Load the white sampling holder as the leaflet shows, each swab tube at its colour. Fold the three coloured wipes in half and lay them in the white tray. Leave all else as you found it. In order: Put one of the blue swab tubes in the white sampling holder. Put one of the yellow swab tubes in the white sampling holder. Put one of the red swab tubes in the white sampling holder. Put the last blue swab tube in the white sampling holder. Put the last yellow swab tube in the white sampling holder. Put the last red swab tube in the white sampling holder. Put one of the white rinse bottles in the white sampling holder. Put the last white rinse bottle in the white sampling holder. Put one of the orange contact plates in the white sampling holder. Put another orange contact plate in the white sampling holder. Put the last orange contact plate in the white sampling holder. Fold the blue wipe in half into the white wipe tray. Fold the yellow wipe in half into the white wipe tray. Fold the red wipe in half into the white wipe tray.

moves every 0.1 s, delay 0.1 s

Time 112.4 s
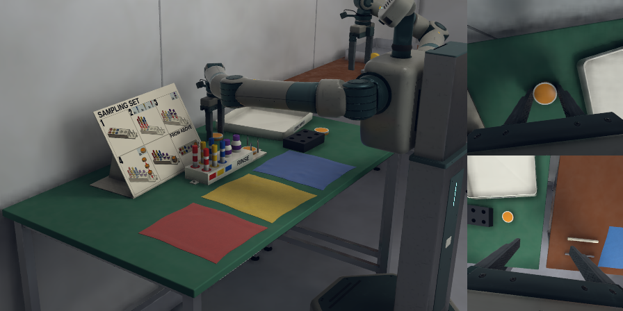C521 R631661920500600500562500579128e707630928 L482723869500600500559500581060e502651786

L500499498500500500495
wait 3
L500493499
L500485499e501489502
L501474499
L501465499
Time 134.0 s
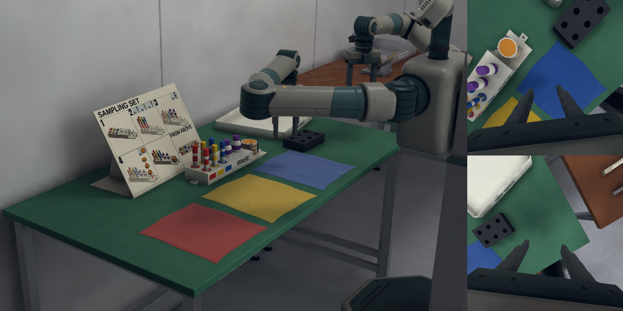C521 R622678868500600500598500518082e680620928 L546694798500600500598500520059e518638719

R460517446499522501500e429494472 L504502474500523500500
R460518446499522501493e431498469 L504502474500523500500
R460518446499523501500e433501466 L504502474500523500500
R460518447499523501494e436501462 L504502474499523500497
R460518447499523501500 L504502475499523500500
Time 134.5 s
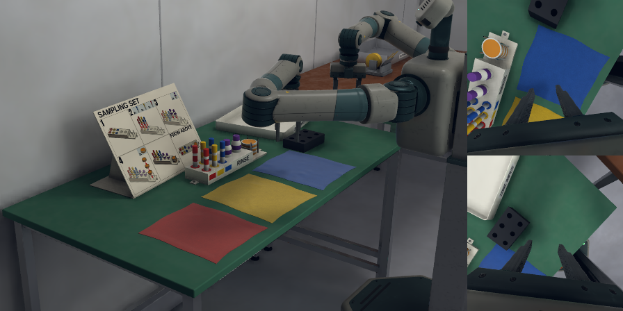C521 R605686846501600501599500486068e650617917 L547696787500600500599500487055e520640707

R460517448500522501493 L504502475500523500500
R461517449500522501500 L504502476500522500500
R463518450500521501496 L504504476500521500500
R468522456499518501500 L504509479500518500500
R473527465499515501500 L504516483500515500497
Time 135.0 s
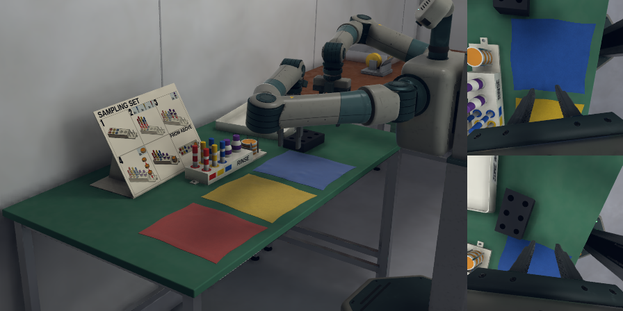C521 R587694824501600501589499455051e625619899 L548697777500600500589500455052e523641697

R481531476499511501500 L503524489500511500497
R487533485500507502500 L502528493499507500500
R494529492 L502527496e502510495
R498522497 L502521498500501500500
R501513499 L502512499
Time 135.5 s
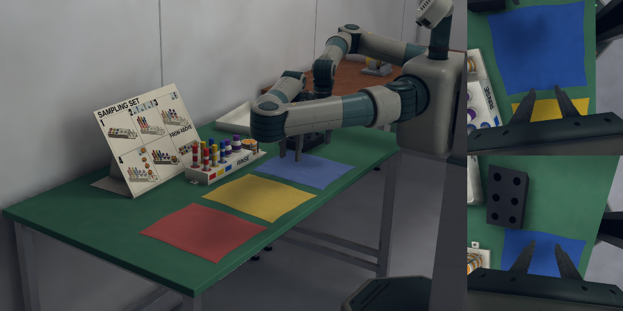C521 R579708813500600501581500441051e614628889 L549708772500600500581499442049e525646691

hold
hold
hold
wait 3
R502499502 L502499502
hold
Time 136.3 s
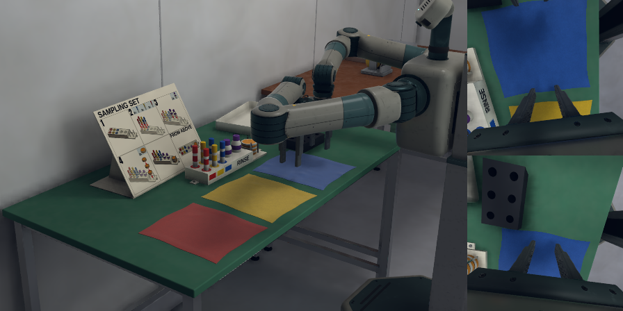C521 R579710813500600500581501442051e614629889 L549710771500600500581500442049e526647690

R502500502
hold
hold
hold
R502505500 L502505500
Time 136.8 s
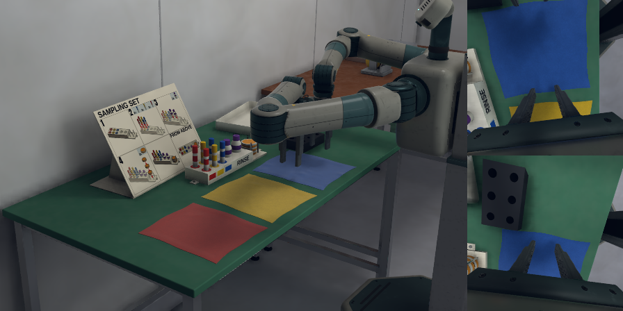C521 R579710814500600500581501442051e614629889 L549710772500600500581500442049e525647691

R502512500e499505500 L502511500
R502519500 L502519500
R502523500 L502523500
R502523500 L502523500
R502520500 L502520500
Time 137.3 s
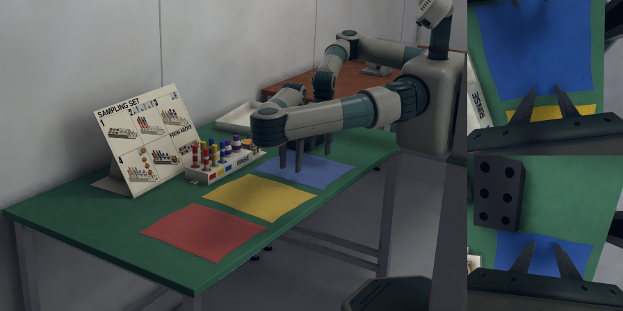C521 R579717814500600500581500441051e614632889 L549717772500600500581500442049e526649690

R501515500 L502514500
R501511500 L502510501
R501508500 L501508501
R501506500 L501507501
R501505500500501500497
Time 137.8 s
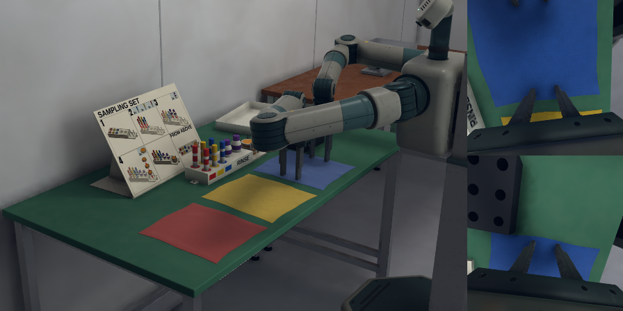C521 R579723814500600500581500442051e613636889 L549723772500600500581500442049e526653691

R501505500500501500496 L501504500
hold
hold
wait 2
R500504501500500500497 L501503500500500500495
R500503501500500500490 L501502500500500500490
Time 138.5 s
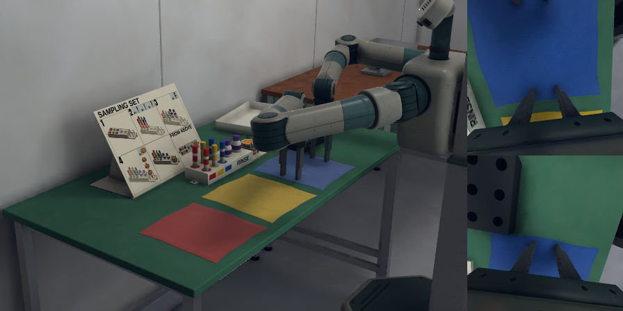C521 R580723814500600500581500441046e613637889 L549723772500600500581500442049e526653691

L501501500
R501502500500500501495 L501501500500500500494
hold
R501503500499500501494 L501501500500500500494
hold
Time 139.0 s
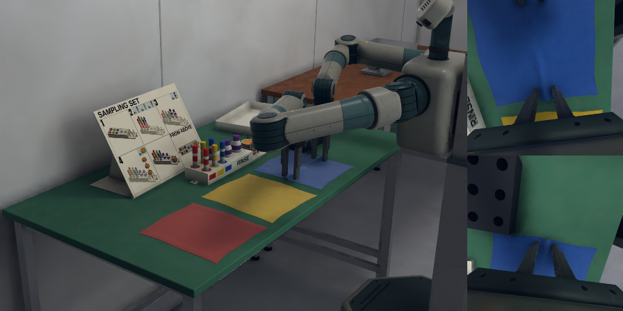C521 R579723814500600500581500441029e613637889 L549723772500600500581500442029e526653691

R501503501500500500495 L501501500500500499495
hold
hold
hold
R501503501500500500494 L501501500500500500494
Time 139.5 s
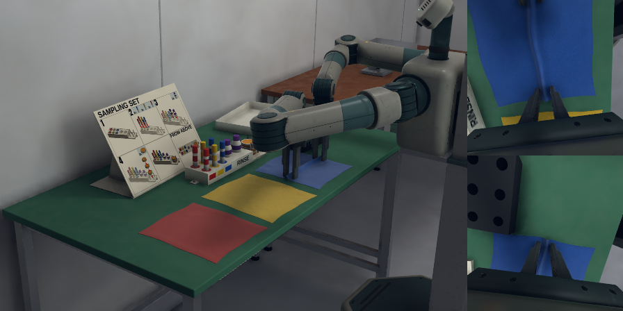C521 R579723814500600500581500441025e613637889 L549723772500600500581500442025e526653691

hold
R501503501500500500494 L501501499500500500495
hold
R501503500500500500495 L501501499500500500495
hold
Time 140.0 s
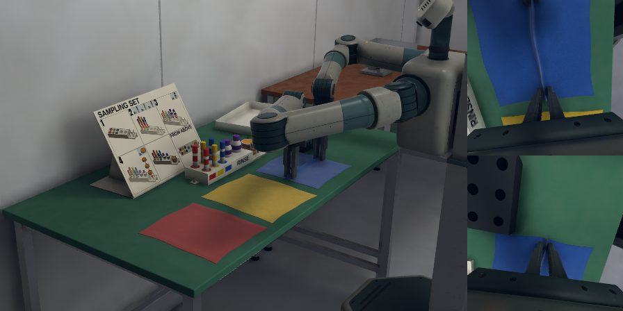C521 R579723814500600500581500441010e613637889 L549723772500600500581500442009e526653691

R502503500500500500496 L502501500500500500497
hold
L502501499
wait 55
R502498500 L502497499
R502492500 L502491499
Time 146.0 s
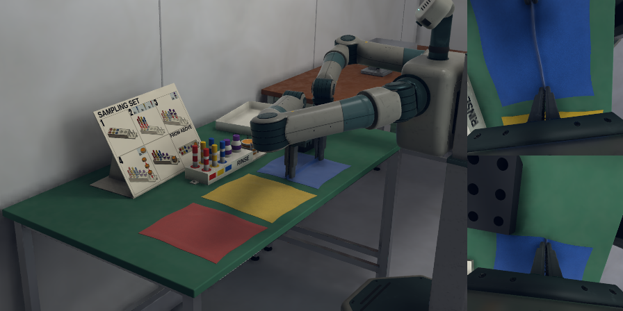C521 R579723814500600501581500441004e613637889 L549723772500600501581501442004e526653690

R502485500499500500495 L502484500499500500495
R501477500 L501477500
R502474501 L502474500
R501472501 L501472500
R501472500 L501472500
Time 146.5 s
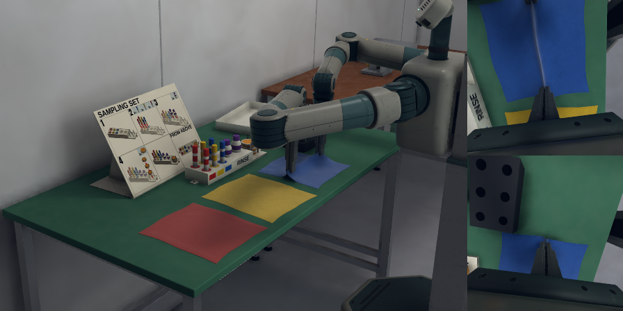C521 R579717814500600500581500441003e614633890 L549716772500600500581500442002e526650691

R501472500 L501472500
R501472500 L501472500
R502473501e502490500 L502472500e499485501
R502472501e503481499 L501472500
R501473501 L501472501
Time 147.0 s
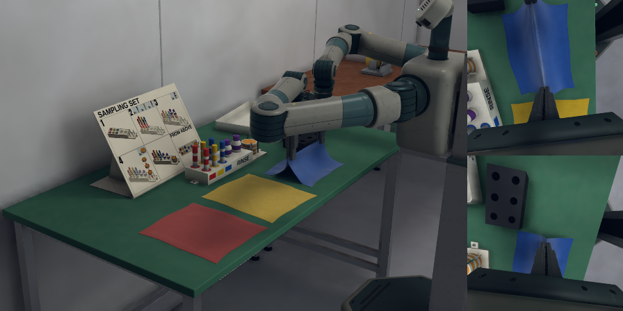C521 R579705814500600500581500441003e615626890 L549705772500600500581500442002e525645691

R501472502 L500472502
R500472503 L500472503
R500471504 L499471504
R499470506 L499470505
R498469507501500500500 L498469507
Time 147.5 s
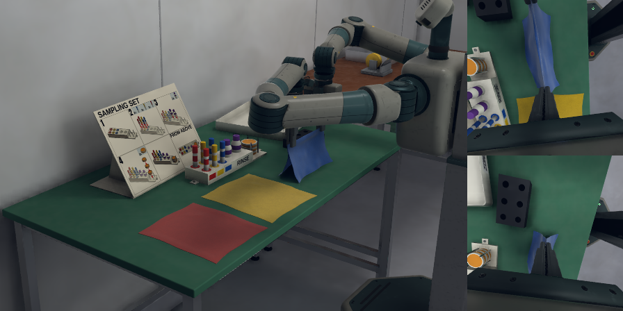C521 R579693814500600500581500441003e617618890 L549693773500600500581500442002e524639693

R498469508 L498469508
R497472508 L497471508
R498476507 L498475508
R498481506 L498481506
R500486505 L499486504
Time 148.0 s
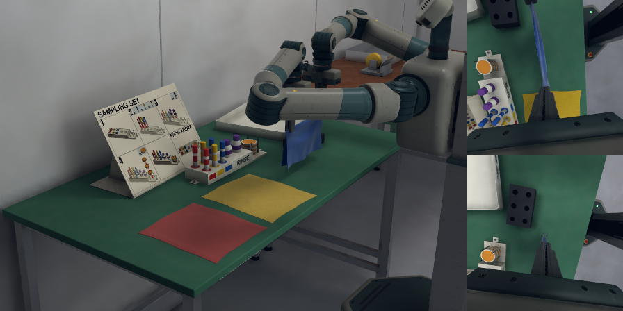C521 R578681818500600500581500442003e620611891 L547681776500600500581500442002e523633697

R500491503 L500491503
R501495502
hold
hold
hold
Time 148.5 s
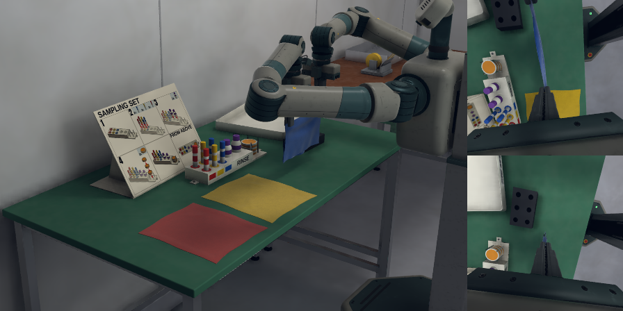C521 R577678819500600500581500442003e621609891 L547678777500600500581500442002e523632699

hold
hold
hold
hold
hold
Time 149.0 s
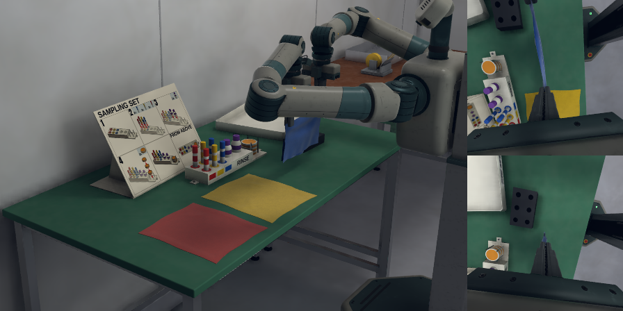C521 R577678819500600500581500441003e621609891 L547678777500600500581500442002e523632699

hold
hold
hold
hold
hold
R502499505 L502498505
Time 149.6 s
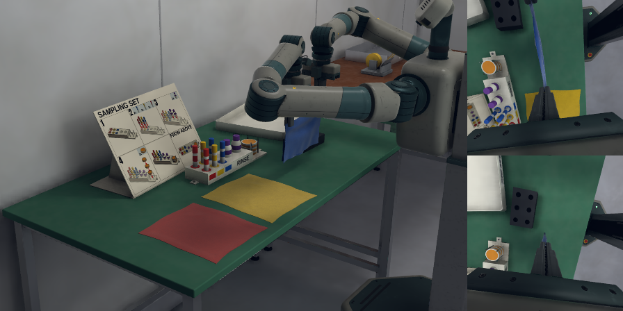C521 R577678819500600500581500441003e621609891 L547678777500600500581500442002e523632699

R503498511 L504497510
R504496519 L505496518
R505495525500499500500 L507495524500499500500
R506494532 L508494531
R507493538500498500500 L509492536501498500500e494489539
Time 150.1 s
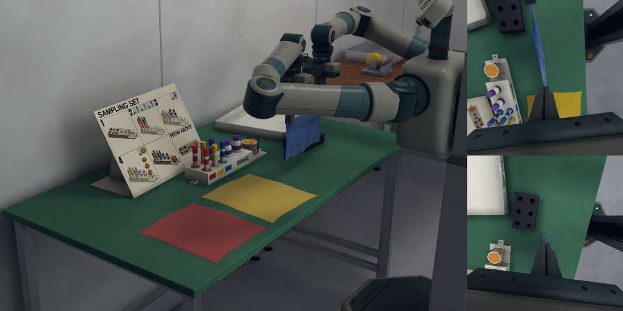C521 R578677824500600500581500442003e624610895 L548677782500600500581500442002e521631705

R508491545500498500500 L510491543e494488546
R509490550500497500500 L512490548501497501500
R509490554 L513490551
R509491556501498500500 L513490553500497500500e501478554
R508491556501498500500 L512490553500497500500e504476552
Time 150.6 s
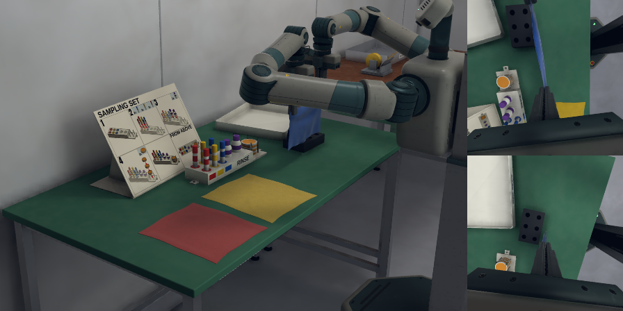C521 R581674842500600500583500444003e636611906 L552674800500600500583500444002e519626725

R508490556501497500500e535503524 L511490553e506479552
R506491556501497501500e533504522 L509491554501498501500e507487552
R502492557e531504519 L506493554502498502500
R497495557502498502500 L501495555502497503500
R493497557502498502500 L496496554502497503500
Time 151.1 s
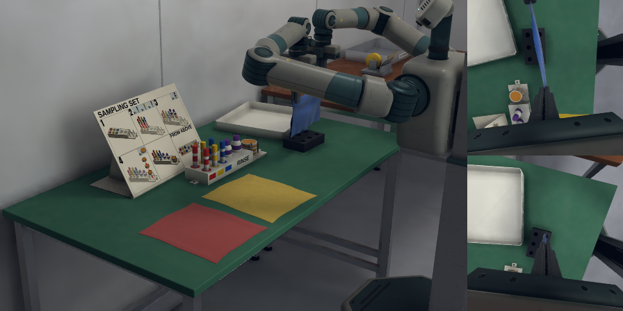C521 R583670866499600500585501447003e651613916 L556670822500600499585500447002e522618747

R488498555503498503500 L491498554502498503500
R485499555503498504500 L487500553503498504500
R483501554503498504500 L484501553503498505500
R482501554503498505500 L483501552504498505500
R481501554503498505500 L483501553504498505500
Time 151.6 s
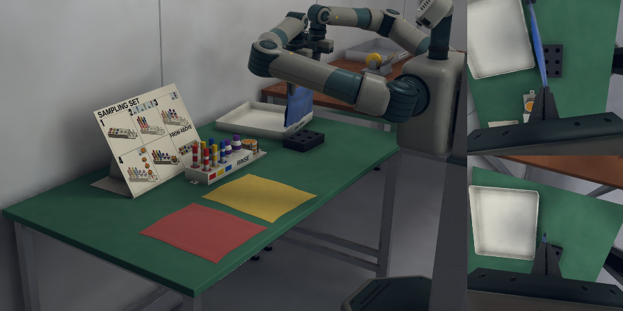C521 R578670890496600502586505450003e659616921 L553670846496600501587504450002e527617766

R481501554504498505500 L483502552504498505500e517500539
R480501554504498505500 L482502552503498505500e520499541
R480502553504498505500 L481502551503499505500
R478502550503499505500 L479503549503499505500
R476504547503499505500 L477505545504499506500
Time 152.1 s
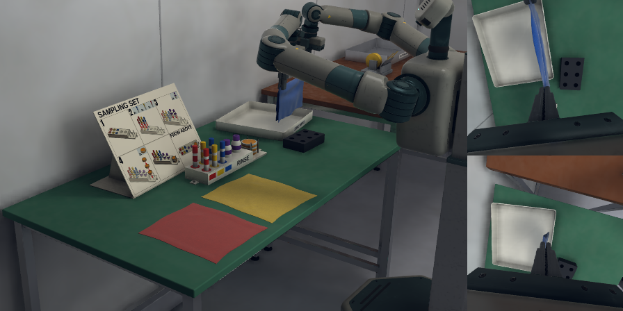C521 R570671914489599506587512453003e660620922 L546671868490599505587511453002e535617783

R473505540503499505500 L474506539504499506500
R472507533503499504500 L472507533503499505500
R470507527504499504500 L470508527503499505500
R468508523504500504500 L468510523503500505500
R467510520503500505500 L466511519503500505500
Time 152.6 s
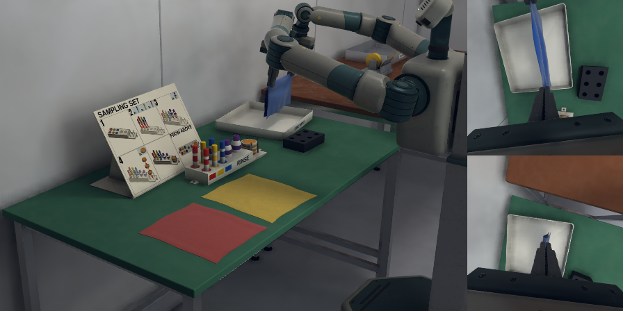C521 R560674931484598508587518454003e655623920 L536673885484598508587518455002e542619795

R466511518503500505500 L465512517503500505500
R465512516503500505500 L464512516503500505500
R465511516503500504500 L465513516
R465511515503500504500 L464512515502500504500
R467511514503500504500 L466512514502500504500
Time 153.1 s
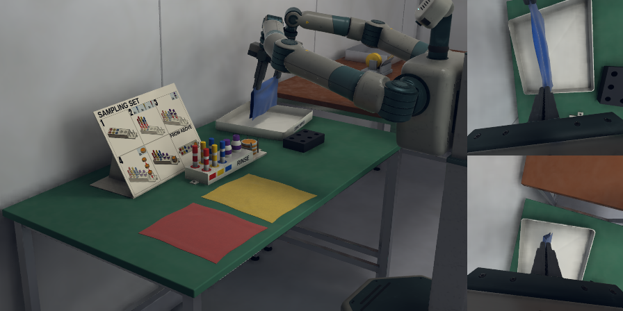C521 R546679940478597512586525455003e643626915 L522678894478597511586524455002e547624802

R470509512503500504500 L469511512502500505500
R475508510502500504500 L474509510502500504500
R481505507502500503500 L480506507502500504500
R487504504 L485504504
R493501502 L492502501
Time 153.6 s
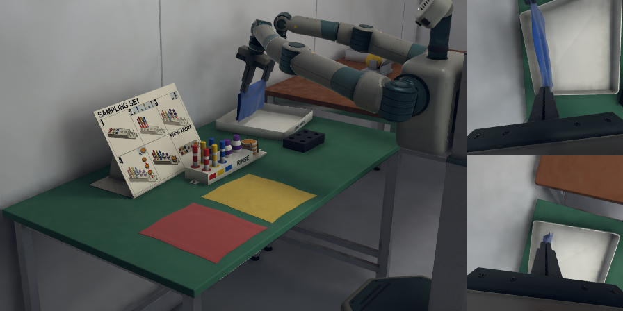C521 R534683946474596514585529456003e631629907 L510683901474596513585529456002e555628810

R497500499501500501500
hold
hold
hold
hold
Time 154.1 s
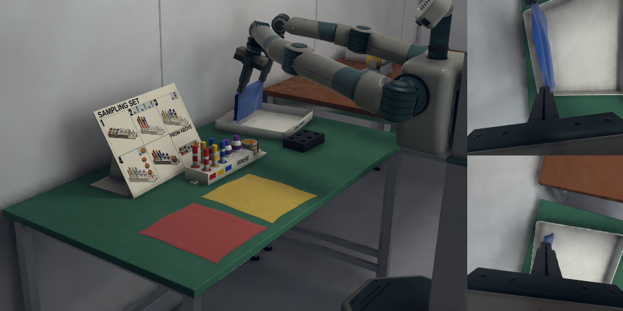C521 R532684947473595515584531456003e629630905 L507684902473595514584531456002e557628812

hold
R501498497
hold
R501497496
hold
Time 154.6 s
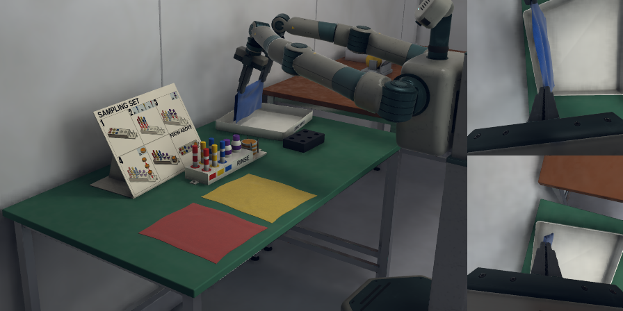C521 R532684947473595515584531456003e629630905 L507684902473595514584531456002e557628812

R501498497
hold
hold
hold
R503503498500500502500 L503502496501500502500
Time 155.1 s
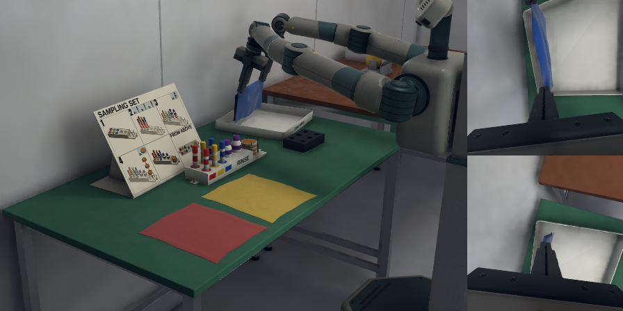C521 R531684947473595515584531456003e629629905 L507684902473595514584531456002e557628812

R505507496501500503500 L505506495502500503500
R507511495502500505500 L507511494503500504500
R508512494502500505500 L508514494503500505500
R510514494502500506500 L509514493503500505500
R510514493502500506500 L511514493503500505500e485505485
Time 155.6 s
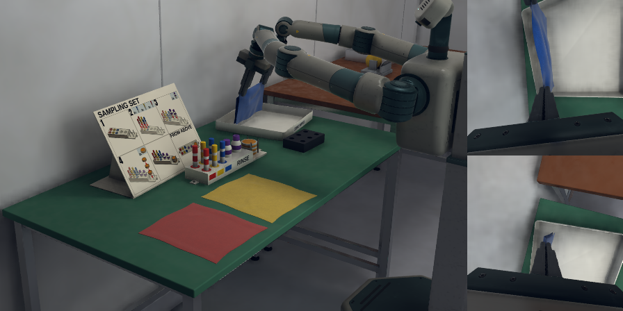C521 R533687946469594517583535457003e636632911 L509687901468593516583536457002e549630806

R511514493502499506500e523509517 L511514493503500504500
R512512492502499505500 L512513493502500504500
R513511493502500504500 L512512492502500504500
R513511492502500504500 L513511492502500504500
R514510492502500504500 L514511491502500503500
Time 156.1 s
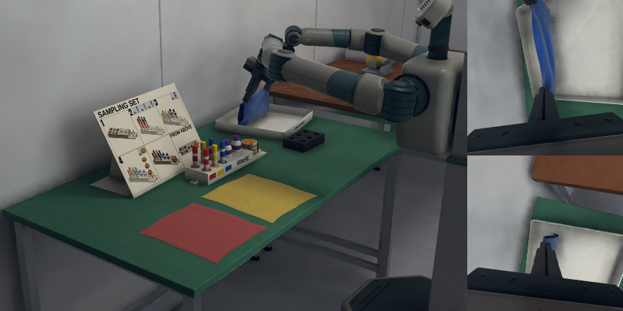C521 R537693944462590520580543458003e648635919 L513693898462590520580543458002e543631799

R514510491 L514510491502500503500
R515510491501500503500 L515510491501500503500
R514510491501500503500 L514509491501500503500
R515510492501500503500 L514510491501500502500
R514509492501500503500 L514510492502500502500
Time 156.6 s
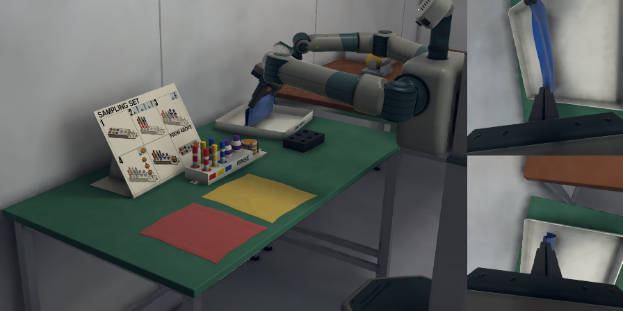C521 R543698940457588522578548459003e657638923 L519698895457588522578548459002e540633795

R514510492501500503500 L514510492502500503500
R514510491501500502500 L514510492
R514511492502500502500 L514510492501500503500
R513510492502500502500 L514511492501500502500
R513511492501500503500 L513511492501500502500
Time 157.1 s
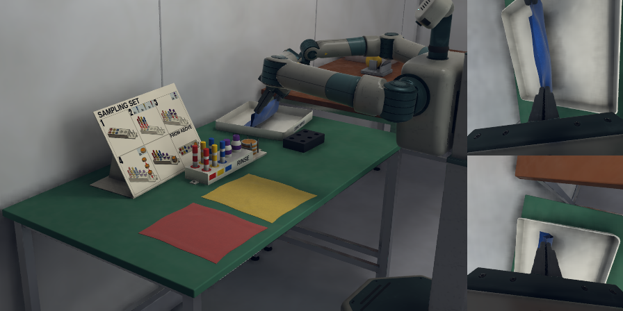C521 R549703937454586524576552460003e665641926 L525703892454586524576552461002e538635793

R513511492501499503500 L513511491501500502500
R514511492501499503500 L513511491501500503500e500505501
R514511491 L514511492501500503500e500505500
R514511492501500502500 L514511492501500502500e500505500
R514511492501500502500 L514511492501500502500e500507500
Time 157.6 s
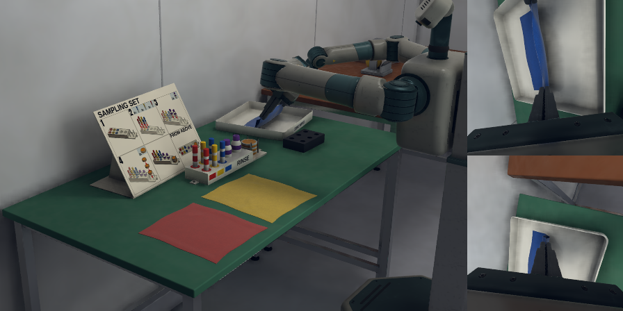C521 R554708935451583525574555462003e672644929 L530708889451583525574555461002e537637792

R514511492 L514511492e500508500
R514511492501500501500 L514511492e501508502
R514511491 L514511492501500501500e501507502
R514511492 L514512492
R514511491 L514511492
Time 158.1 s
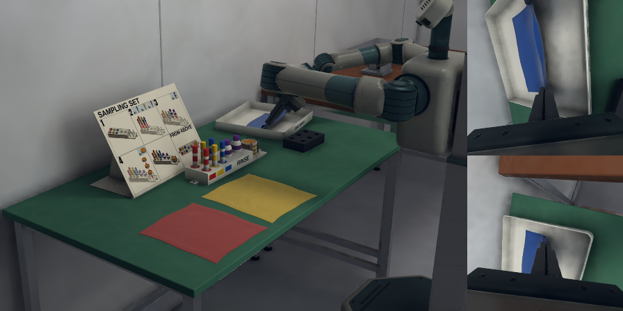C521 R560713932449582526573557462003e677647930 L536713886450582526573557462002e537639792

R513510492 L513511492
R511508493 L512509493
R509506495 L509507494
L506503496
R503501497
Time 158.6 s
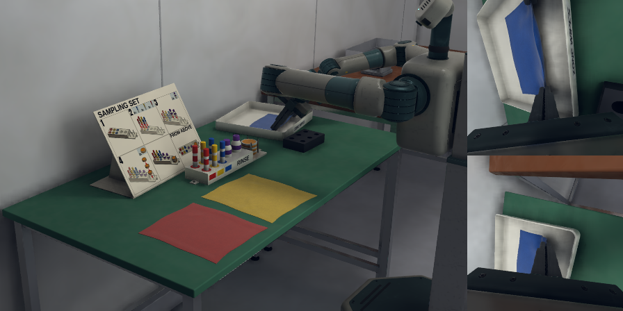C521 R566718929449582526573557462003e682650930 L542718883449582527573557462002e537642792

hold
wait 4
R500499499 L500499498
R499499499 L499499497
hold
hold
